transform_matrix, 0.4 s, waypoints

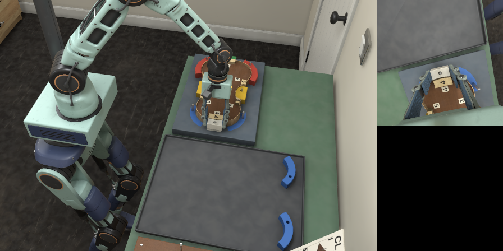R 470 115 77, 2 -13 -99, -100 0 -2, 53. Base. Camera 578 -859 1150, -14 65 -75, 98 20 0
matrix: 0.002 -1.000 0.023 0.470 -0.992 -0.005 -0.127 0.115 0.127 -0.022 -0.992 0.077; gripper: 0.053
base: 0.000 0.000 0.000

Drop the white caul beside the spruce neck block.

matrix: 0.003 -1.000 0.024 0.470 -0.992 -0.006 -0.126 0.115 0.126 -0.023 -0.992 0.068; gripper: 0.042
